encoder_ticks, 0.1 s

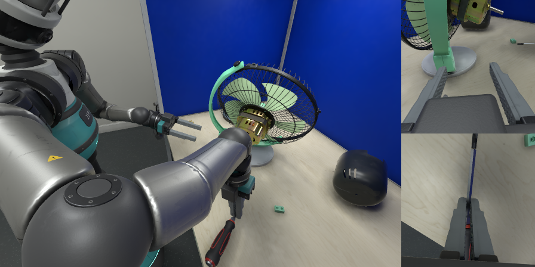R joints 96 59 -113 103 -97 71 6, 416 -272 46, 8 -6 -99, 64 -76 10, 5. L joints -5 40 -33 133 -5 -29 36, 395 37 104, 82 -54 -20, -55 -84 0, 62. Torso joints 158. Camera 256 -515 507, 22 78 -58, 95 -30 -3
3136,2716,767,3219,941,2857,2112,5,1994,2506,1669,3561,1986,1722,2453,62,158

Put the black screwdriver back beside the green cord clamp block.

3123,2668,789,3084,977,2836,1865,0,1994,2506,1669,3561,1986,1723,2454,62,158
